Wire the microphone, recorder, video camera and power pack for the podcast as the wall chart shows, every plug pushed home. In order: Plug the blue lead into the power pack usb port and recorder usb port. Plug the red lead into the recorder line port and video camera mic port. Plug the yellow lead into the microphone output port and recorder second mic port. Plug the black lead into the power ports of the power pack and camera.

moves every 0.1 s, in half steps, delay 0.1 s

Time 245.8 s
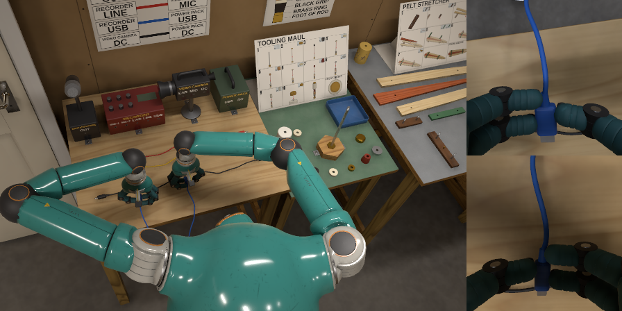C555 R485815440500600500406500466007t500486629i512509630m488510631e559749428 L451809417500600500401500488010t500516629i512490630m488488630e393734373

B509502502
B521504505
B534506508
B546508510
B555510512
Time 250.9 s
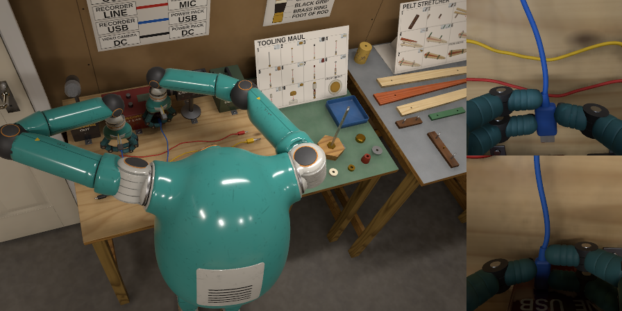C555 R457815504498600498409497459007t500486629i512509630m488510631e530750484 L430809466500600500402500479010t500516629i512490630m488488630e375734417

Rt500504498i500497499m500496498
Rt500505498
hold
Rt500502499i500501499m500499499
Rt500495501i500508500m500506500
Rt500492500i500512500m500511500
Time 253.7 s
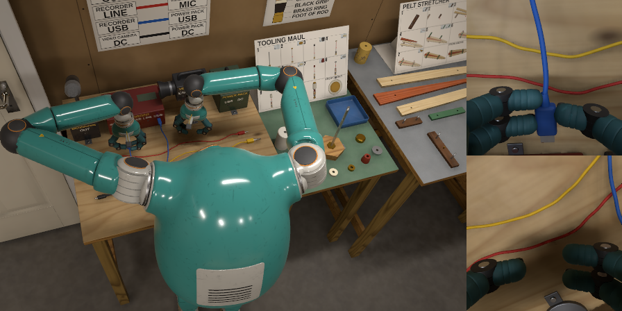C555 R490805487498600500401498514028t500477630i512522630m488522631e564742495 L437809469500600500402500479010t500516629i512490630m488488630e377737424

R573504483499536498500 L589498537
R571504484499536498500 L596498539
R571504484499538498500 L599498540
R571504484499536498500 L598496538e573520591
R573506483499536498500e568492486 L599496540e580514584
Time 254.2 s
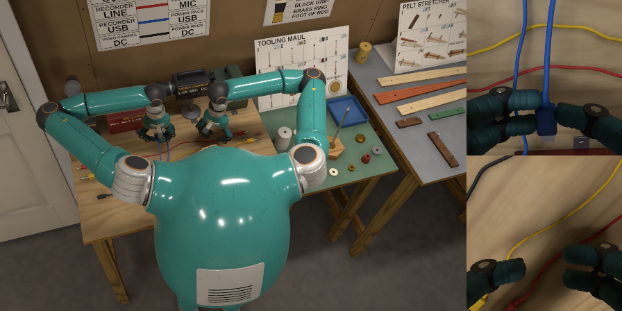C555 R510806483498600500412498547028t500477630i512522630m488522631e583743495 L462808479500600500402500479010t500516629i512490630m488488630e390748450

R573504483499536498500 L599498540e584514576
R571502484499536498500 L597500541e587512565
R573506483499536498500 L598506538e589512558
R573504483499536498500 L599506540
R572504481499536498500 L599508540501500497500
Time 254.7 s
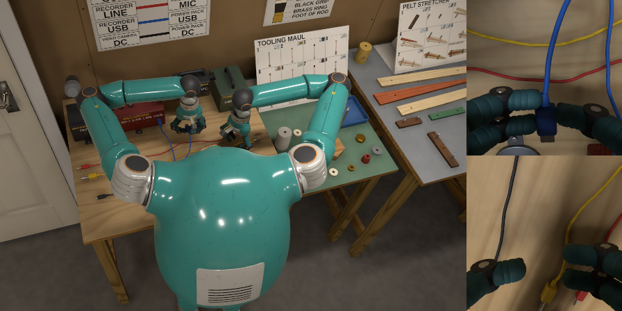C555 R529807478499600500432499574028t500477630i512522630m488522631e602741489 L489809490499600500402499479010t500516629i512490630m488488630e414751470

R571504484499536498500 L599506540
R569504485499536498500 L596506539
R562504485499532498500 L596506539
R550504486499526498500 L593508539
R527504489e529552478 L575508537
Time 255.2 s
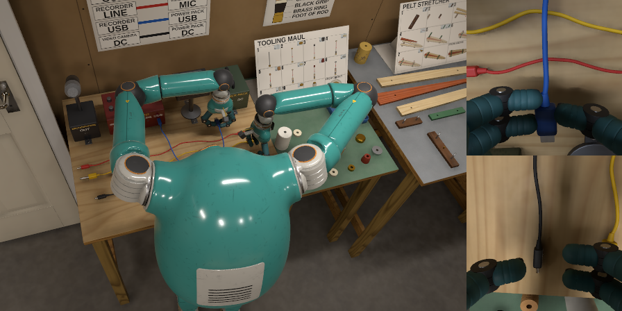C555 R548808474500600500459500591028t500477630i512522630m488522631e620739479 L515811501500600500402500479010t500516629i512490630m488488630e440753479

R510502493502506499500e514616486 L553508532
R515502497500508500500e511646473 L541510533
R521498503500512500500e509610467 L529510536
Re504554481 L511516541
R503500501 L495514539
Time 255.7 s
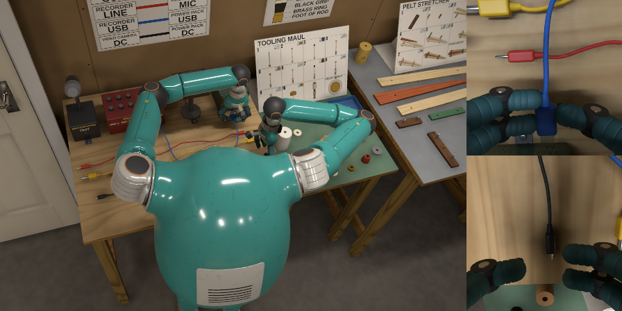C555 R553808473499600500468500595028t500477630i512522630m488522631e627763471 L528813510500600500402500479010t500516629i512490630m488488630e458754480

L489512531
L492508517
L497504507
hold
L500500500
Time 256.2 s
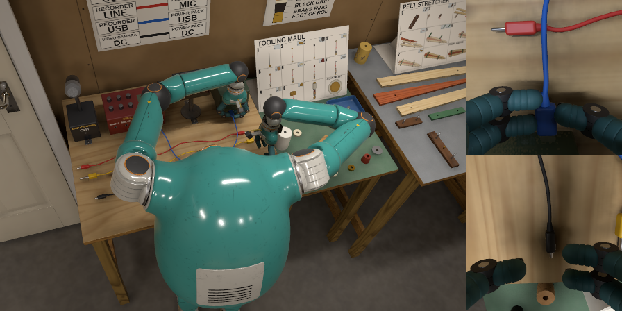C555 R553809473500600500468500595028t500477630i512522630m488522631e627765471 L526816516500600500402500479010t500516629i512490630m488488630e460755480

hold
hold
L503498508498502497500
L502500518497504495500
L501500519497504495500
L497500514
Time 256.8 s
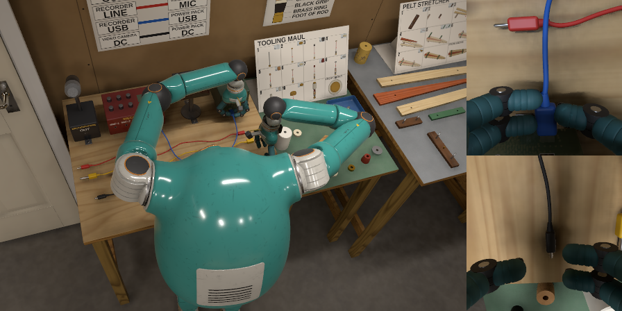C555 R553809473500600500468500595028t500477630i512522630m488522631e626765471 L527816518502600499402502481010t500516629i512490630m488488630e461755480

hold
L499500503
hold
hold
L497500507502500499500
L495500511
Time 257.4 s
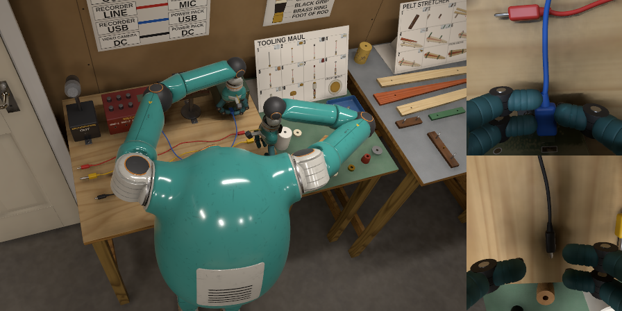C555 R553809473500600500468500595028t500477630i512522630m488522631e626765471 L526816520503600498402503482010t500516629i512490630m488488630e461755480

L495500511
L497500507
L497500507
L497500507
L497500509
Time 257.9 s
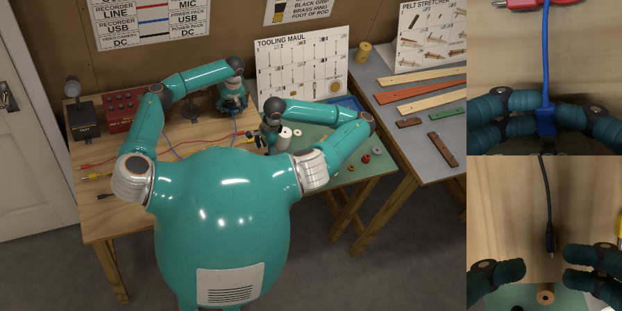C555 R553809473500600500468500595028t500477630i512522630m488522631e626765471 L525816522504600499402503482010t500516629i512490630m488488630e461755480

L497500509
L496500512
L494500516
L492500517
L491500518
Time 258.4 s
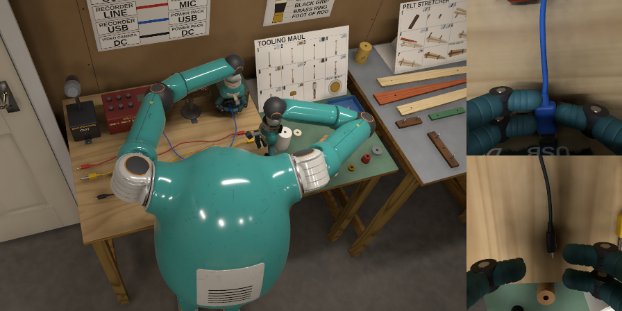C555 R553808473500600500468500595028t500477630i512522630m488522631e627765471 L525816523504600498402503482010t500516629i512490630m488488631e463755480

hold
hold
hold
L493500512
hold
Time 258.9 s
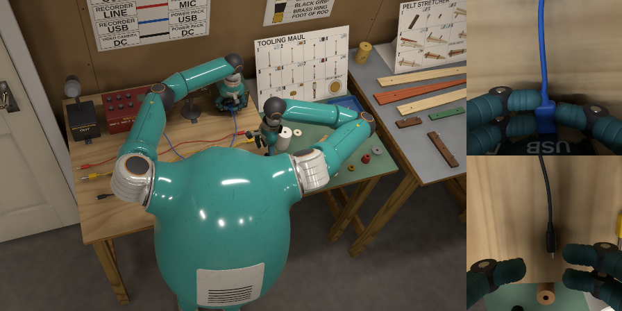C555 R553808473500600500468500595028t500477630i512522630m488522631e626765471 L525816525504600499402503482010t500516629i512490630m488488631e463754480

hold
L497500502
L498500497
L499500496
hold
hold
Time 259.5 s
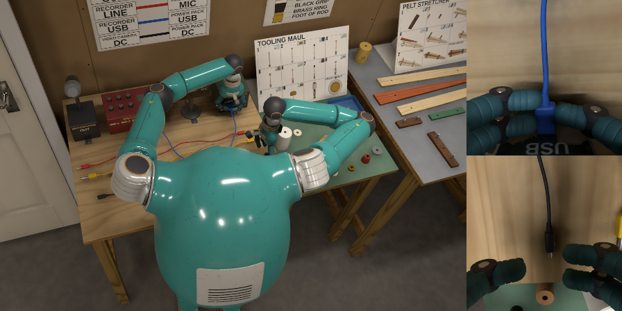C555 R553809473500600500468500595028t500477630i512522630m488522631e626765471 L525816524504600499402503482010t500516629i512490630m488488631e462755480

Lt500495498
Lt500497498i500500499m500502498
Lt500503500i500493500m500495499
Lt500507502i500488501m500491500
Lt500507502i500488501m500491500
Lt500505500
Lt500502499i500497500m500497500
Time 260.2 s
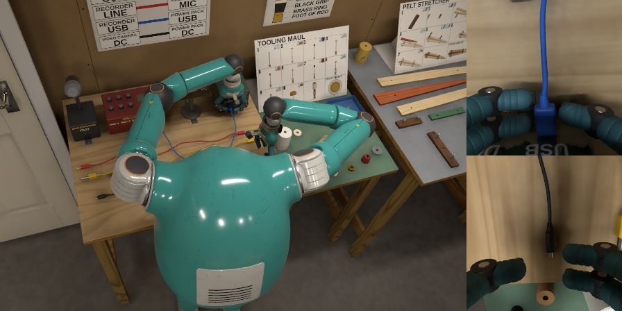C555 R553809473500600500468500595028t500477630i512522630m488522631e626765471 L525816524504600499402503482023t500521630i512481631m488481630e462755480

hold
hold
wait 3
R510502522500504500500 L502484496
R521502546500508500500 L502466489e489478505
R533504567500512500500 L499458474500498500500e474474505
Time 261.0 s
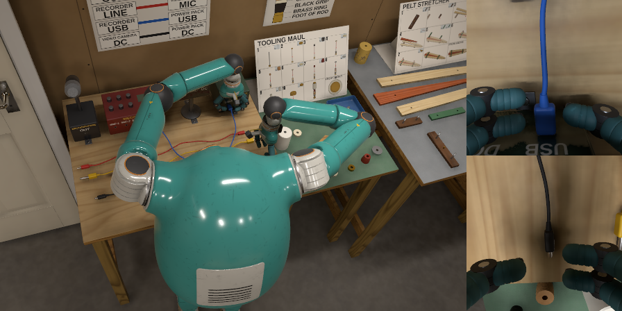C555 R553809474500600500469500595028t500477630i512522630m488522631e627764470 L525815524504600499402503482028t500523629i512478631m488478631e462754480

R538504578500516500500 L491464458500492500500
R540504582502516499500 L484470443500482500500
R538504575502514499500 L474482436498472501500
R529504562502512499500 L459490438498466501500
R522502548502510499500 L445496446498464501500
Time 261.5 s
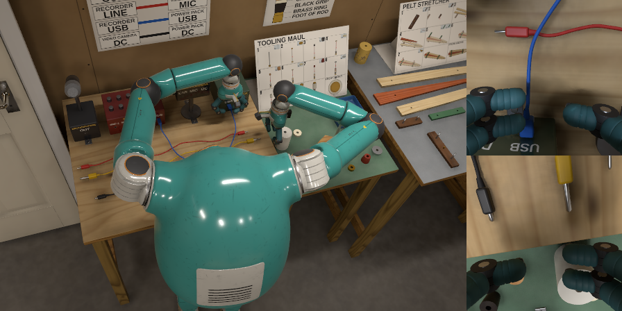C555 R563810494500600500481500598028t500477630i512522630m488522631e632761466 L522806511504600500405504469028t500523629i512478631m488478631e451750481

R515502533500506500500 L432500452498462501500
R511500524500504500500 L426504461498462501500
R506500513 L425506463498462501500e423502479
L425506463499464503500
L423506464499464503500
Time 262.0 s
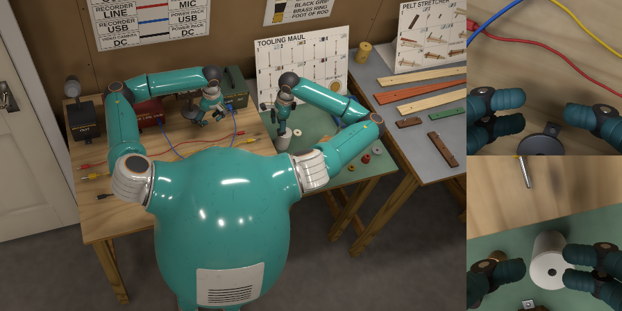C555 R567810503500600499487501599028t500477630i512522630m488522631e632760466 L504806499503600501421503439028t500523629i512478631m488478631e430752477

L425508466498462501500
L425506466498462501500
L425506463498464501500
L425506463498464501500
L426506465498464501500
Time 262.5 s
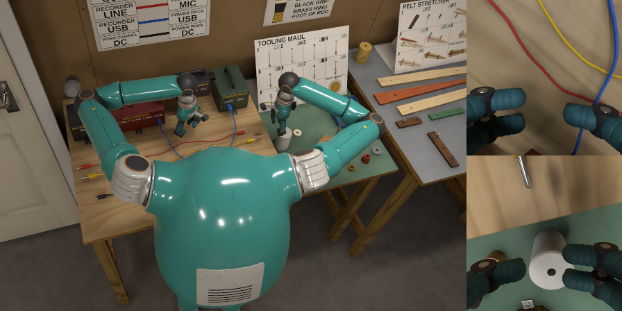C555 R567810503500600500487500599028t500477630i512522630m488522631e632760466 L483807490502600502447502415028t500523629i512478631m488478631e410753467

L426506465498462501500
L425506463498462501500
L425506463498464501500
L423504464498464501500
L423506464498464501500e445474428
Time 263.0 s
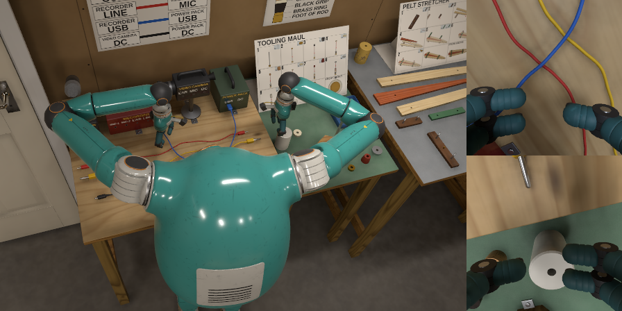C555 R567810503500600500487500599028t500477630i512522630m488522631e632760466 L463809480501600501479501402028t500523629i512478631m488478631e392752452

L427506467498464501500
L437504470498470501500
L450502476498474501500
L462502482500480500500
L472502487500488500500
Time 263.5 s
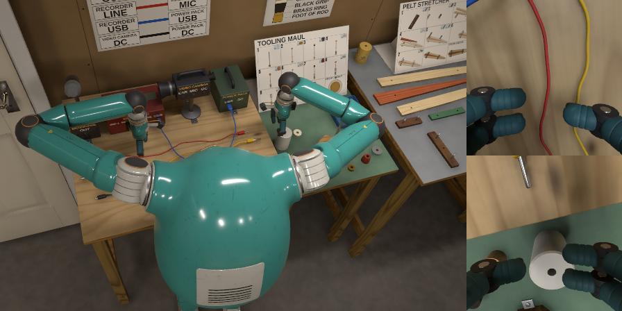C555 R567810503500600500487500599028t500477630i512522630m488522631e632760466 L445810472500600500509500400028t500523629i512478631m488478631e380745434

L486502493500494500500
hold
hold
hold
B499502503
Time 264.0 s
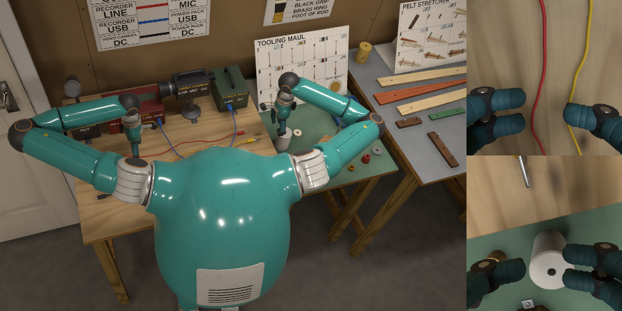C555 R567810503500600500487500599028t500477630i512522630m488522631e632760466 L441811470500600500515500401028t500523629i512478631m488478631e378743429

B497508511
B493516523
B490523533
B488528540
B487530542
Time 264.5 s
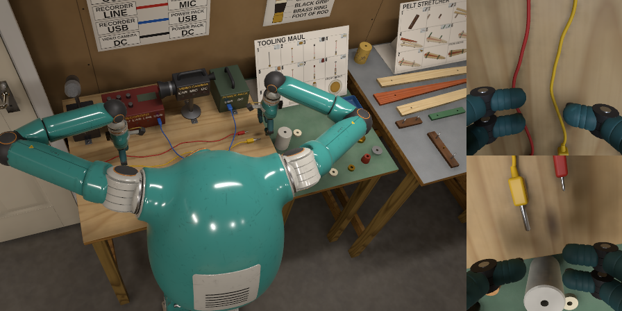C555 R552810502500600500479500598028t500477630i512522630m488522631e622760470 L429811460500600500523500403028t500523629i512478631m488478631e371743418

B488528540
B490523534
B493516524
B497508512
hold
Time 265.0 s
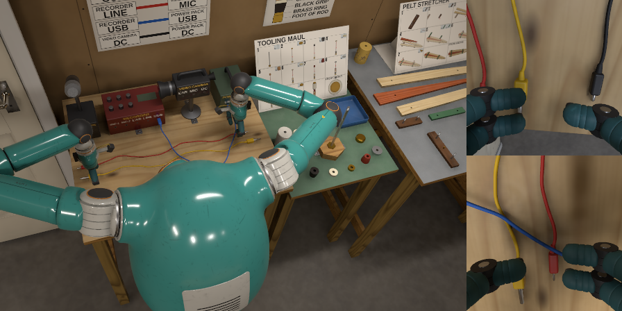C555 R527810499501600500468500595028t500477630i512522630m488522631e598760476 L410811441500600501534500406028t500523629i512478631m488478631e357743391

hold
hold
hold
hold
hold
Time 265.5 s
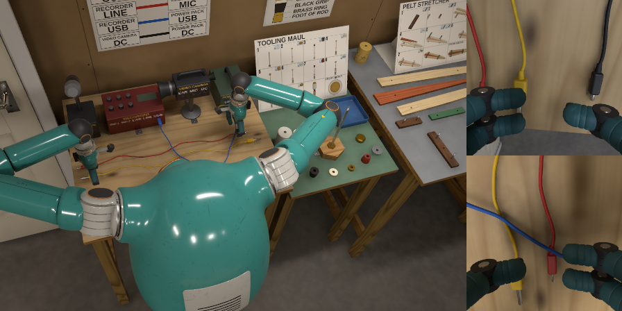C555 R527810499500600500468500595028t500477630i512522630m488522631e598760476 L410811442500600500534500406028t500523629i512478631m488478631e357743390

hold
R513514508 L489502519
R524528515 L474504541
R524530515 L466506554
R518522512 L466508557
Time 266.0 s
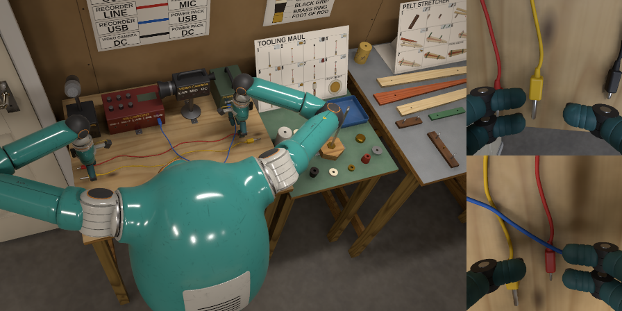C555 R530814501500600500468500595028t500477630i512522630m488522631e599761475 L407811448500600500534500406028t500523629i512478631m488478631e357744391

R512512507 L472514548
L479520533
L487524521
L493522512
L498512504500500500500
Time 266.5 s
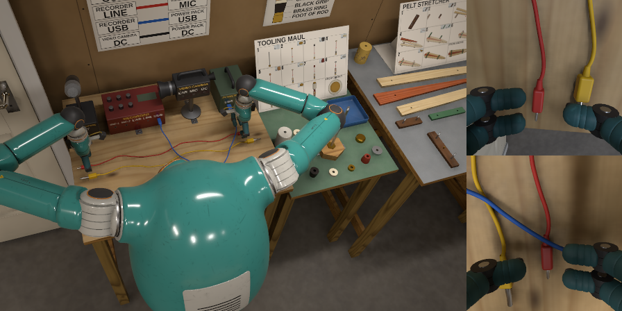C555 R532816502500600500468500595028t500477630i512522630m488522631e601761473 L401816457500600500534500406028t500523629i512478631m488478631e358748396

hold
hold
R504500502500514500500 L497508507491502497500
R507500507500528500500 L492516513482506495500
R508504509500534500500 L492522513482506495500
